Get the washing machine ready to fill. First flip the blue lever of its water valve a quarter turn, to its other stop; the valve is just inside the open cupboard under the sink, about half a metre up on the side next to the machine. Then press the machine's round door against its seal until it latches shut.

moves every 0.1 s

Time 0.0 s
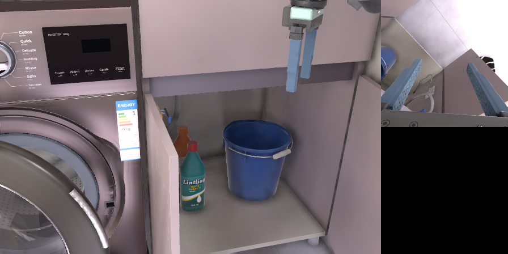C526 R556564433500600500450500413080e552504358

R500500500500500500480
R495496503501501502500
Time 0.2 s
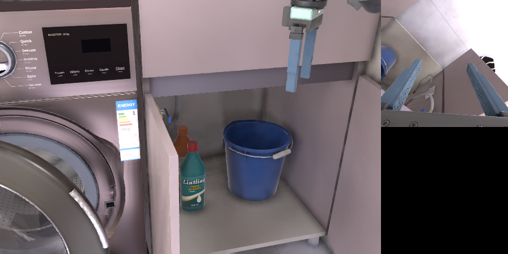C526 R555564433500600500450500414073e552504358

R486491507503502504460
R477486512505504507500
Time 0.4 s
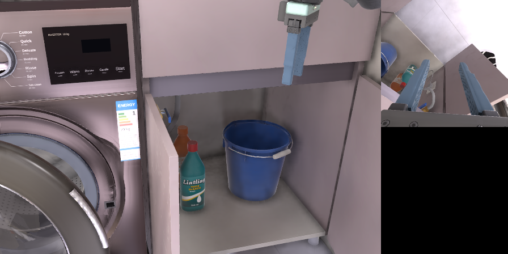C526 R551561435496600503448500415044e551503358

R469481516507505510468
R465480517508505512500
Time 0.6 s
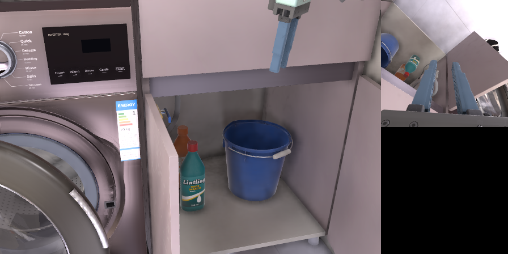C526 R546558438490599507445500416026e549501358

R464481515509505512474e490488493
R464484514510505512500e492489488
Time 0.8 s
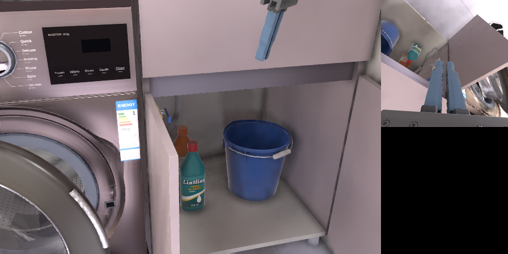C526 R536553442479596516441501419000e546498357

R464487512511505511500e496492486
R466490510511505511500
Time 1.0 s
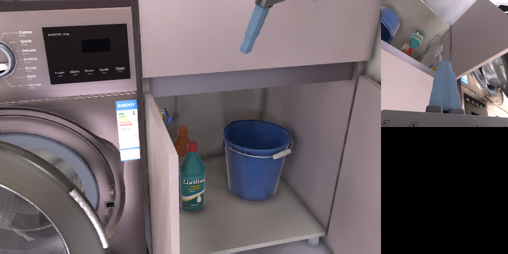C526 R528550444472593525438502422000e545496354

R467492509512504511500
R471497506512504511500
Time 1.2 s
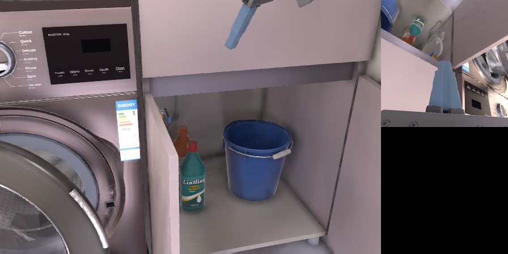C526 R521549446465587534435504424000e546496350

R475502502512503510500
R482507499511502508500
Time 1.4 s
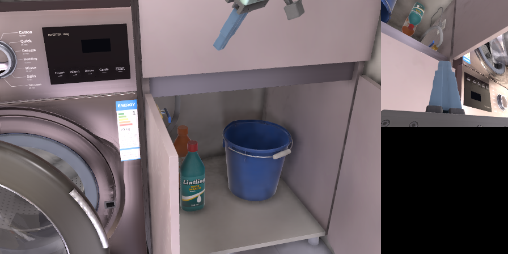C526 R515550446459581542434505425000e549497345

R490512496508501506500
R496510496505500504500
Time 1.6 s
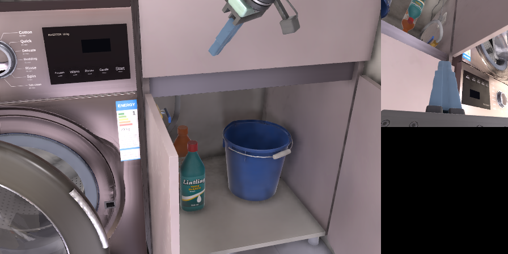C526 R514552445456577546433506426000e552499341

R499504498
hold
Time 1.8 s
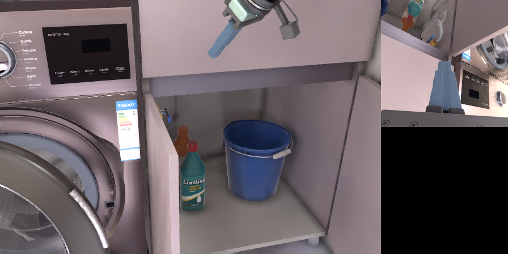C526 R514553445456576547433507426000e554500340

hold
R500501500
R500503500
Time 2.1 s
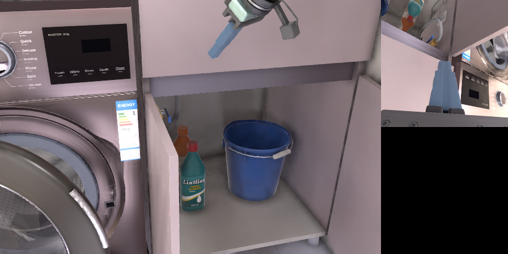C526 R514553445456576547433507426000e554500340

R500506500e498504499
R500510500e497509499
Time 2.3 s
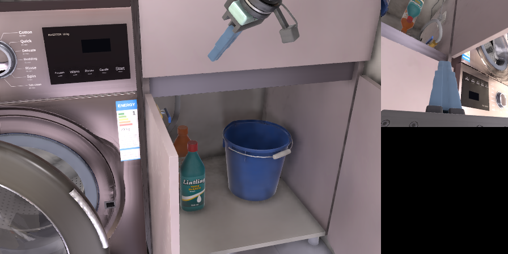C526 R514555445456576547433507426000e553501340

R501514500e499514499
R501517500e500517499
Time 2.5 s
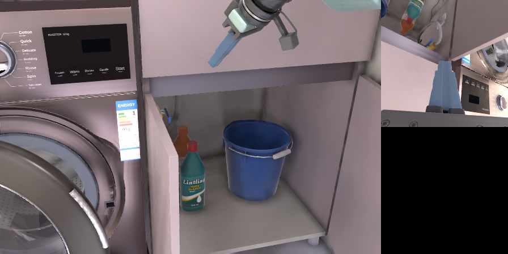C526 R514558445456576547433507426000e553504340

R500521500e501520500
R499525500e502522500
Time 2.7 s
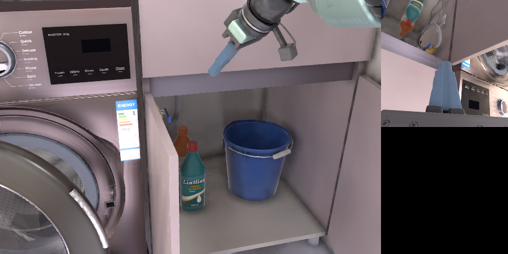C526 R514564445456576547433507426000e553508340

R500523500e501521500
R500521500e500520500
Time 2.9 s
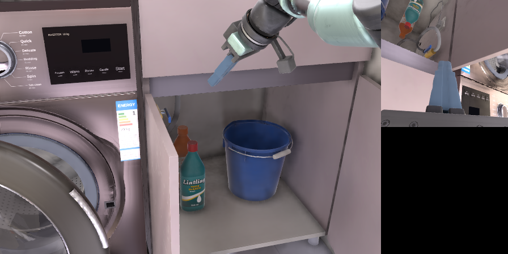C526 R514569445456576547433507426000e554513340

R500520500e500520500
R500520500e500520500
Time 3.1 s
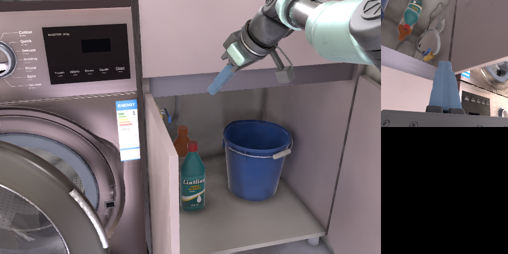C526 R514573445456576547433507426000e554518340

R500520500e500520499
R500519500e500520499
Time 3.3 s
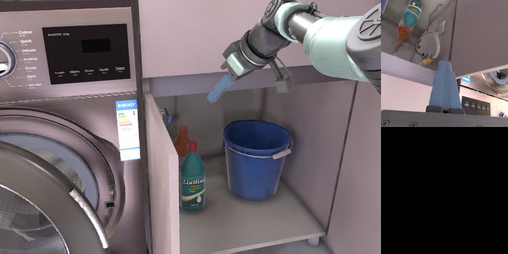C526 R514578445456576547433507426000e554522340

R500519500e500520499
R500520500e500520500
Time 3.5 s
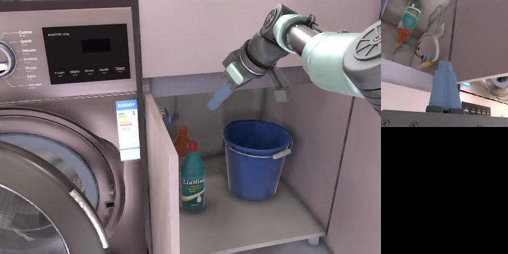C526 R514582445456576547433507426000e554527340

R500520500e500520500
R500519500e500520499
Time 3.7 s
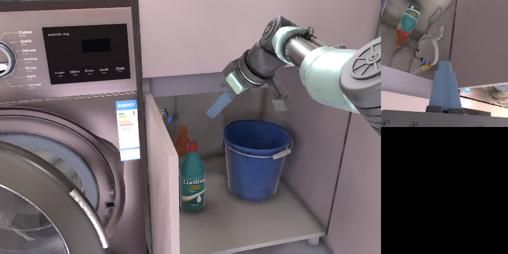C526 R514587445456576547433507426000e554531340

R500520500e500520499
R500520500e500520499
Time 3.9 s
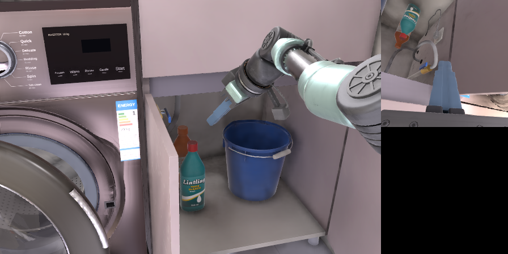C526 R514591445456576547433507426000e554536340

R500521500e500520500
R500520500e500520500
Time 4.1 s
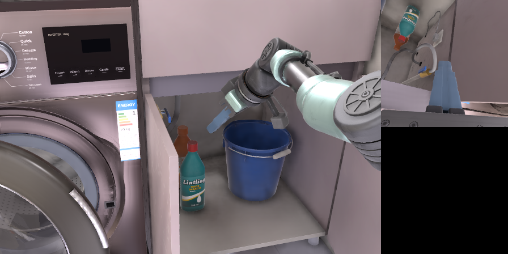C526 R514596445456576547433507426000e554540340

R500519500e500519499
R500518500e500519499
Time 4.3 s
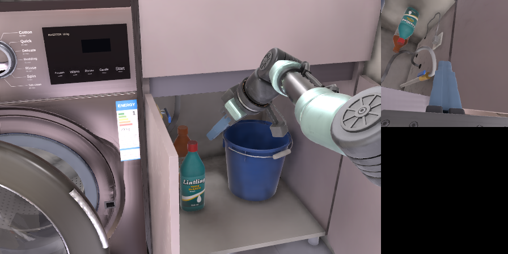C526 R514599445456576547433507426000e554545340

R500519500e500519499
R500520500e500520500
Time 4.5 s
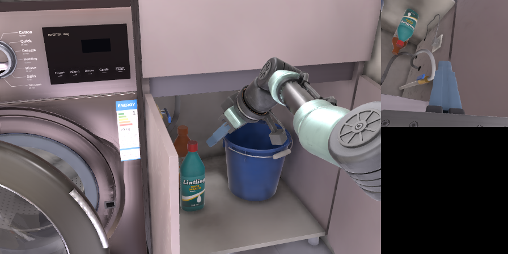C526 R514604445456576547433507426000e554549340

R500521500e500520500
R500520500e500520500
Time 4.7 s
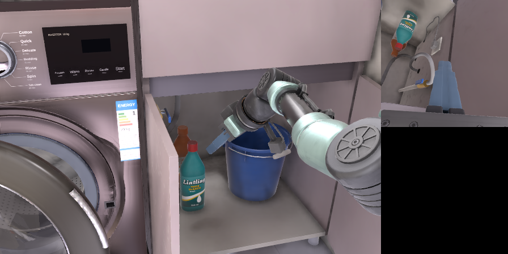C526 R514609445456576547433507426000e554553340

R500519500e500519499
R500519500e500519500
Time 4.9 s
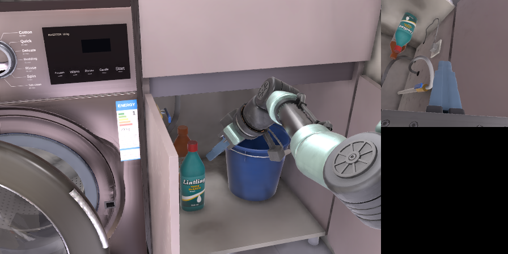C526 R514613445456576547433507426000e554558340

R500519500e500519500
R500518500e500519500
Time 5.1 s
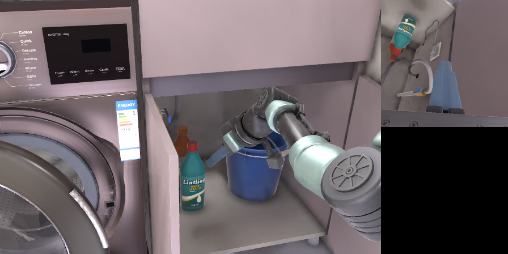C526 R514618445456576547433507426000e554562340

R500518500e500519500
R500519500e500519499
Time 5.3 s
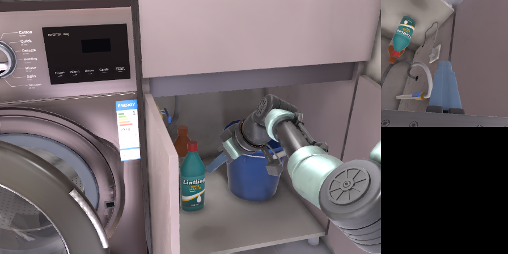C526 R514622445456576547433507426000e554566340

R500518500e499519499
R500514500e498518499
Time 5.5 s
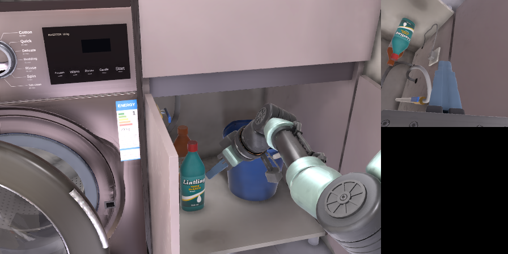C526 R514626444456576547433507426000e554571340

R500509501e498513499
R500505501
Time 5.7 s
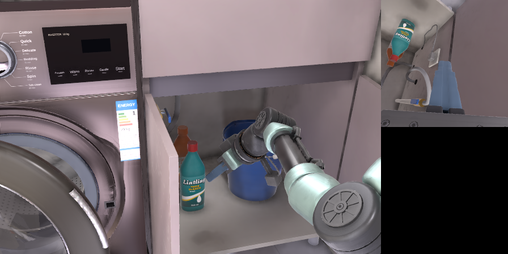C526 R514627445456576547433507426000e553574340

hold
hold
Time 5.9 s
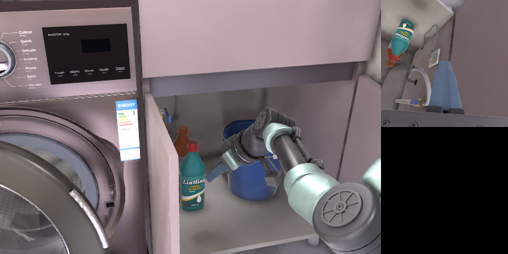C526 R514627445456576547433507426000e553574340

hold
hold
R495496511503502503500
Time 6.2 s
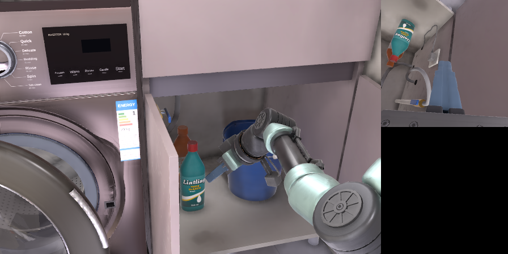C526 R514627445456576547433507426000e553574340

R490491525506504506500
R486486537509505508500
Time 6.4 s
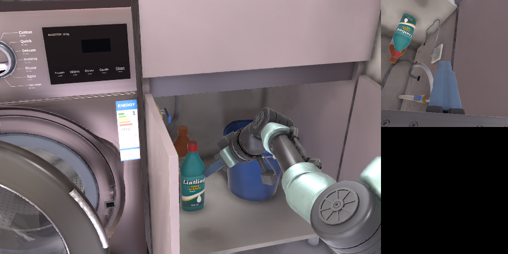C526 R512625450454572552430507428000e553575343

R482482544512507509500
R480480547513507510500e493501524
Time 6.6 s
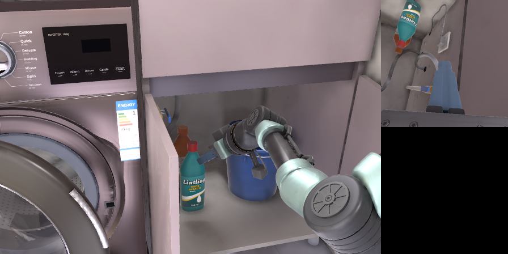C526 R508621460452564560426508433000e552575347

R478479548513507510500
R478478548513507509500
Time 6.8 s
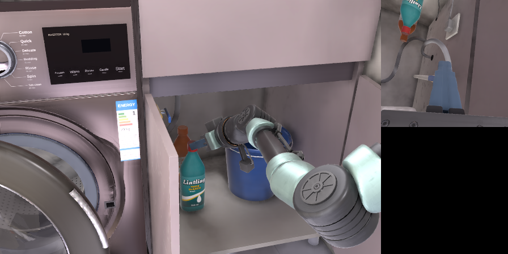C526 R503617470451554568422508437000e550575353

R477478547512507509500
R478479542511506508500
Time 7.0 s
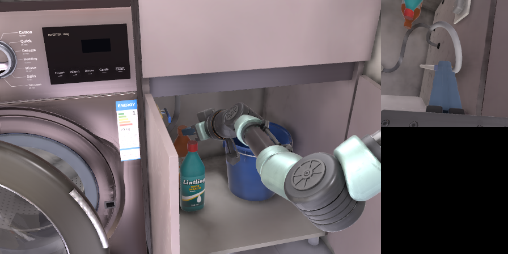C526 R497612481451545575419508442000e548575361

R479481536510505507500
R480486529508504505500
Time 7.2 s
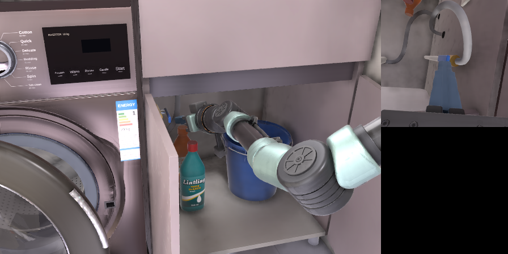C526 R493608489452537580416508446000e547574367

R482491522506503503500
R488500513504501502500
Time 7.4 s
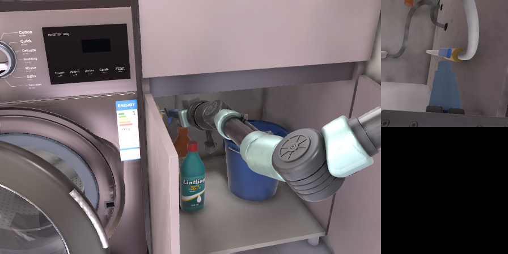C526 R488606494453532583415508449000e546572372

R494509505
R498514501499499500500
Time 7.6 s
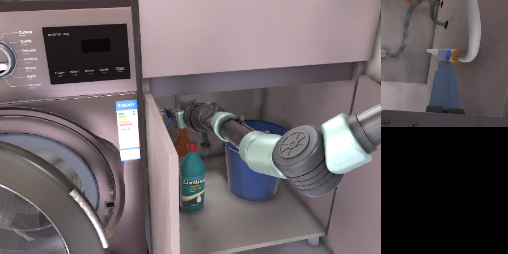C526 R487608495453530583414508449000e547573375

R499516500498498499500
R499524502496498498500
